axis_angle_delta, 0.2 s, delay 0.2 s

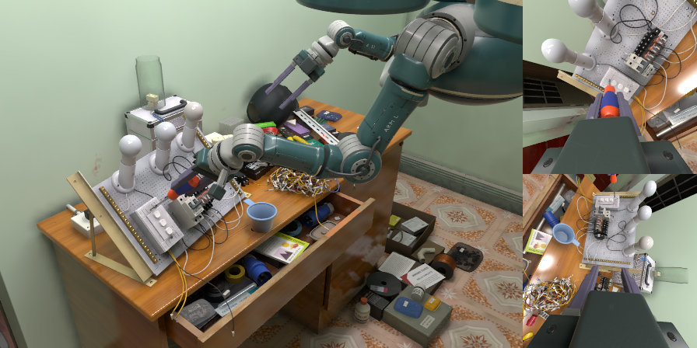R 439 96 431, 44 57 -69, 75 19 63, 42. L 401 464 341, 72 15 -67, -41 -69 -60, 25. Camera -317 1025 909, 56 -65 -51, -75 -66 0

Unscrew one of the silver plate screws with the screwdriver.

right position: 0.0 0.0 0.0
left position: 0.1 0.2 -0.1; rotation: -0.74 -0.15 0.66 56.6; gripper: 0.0
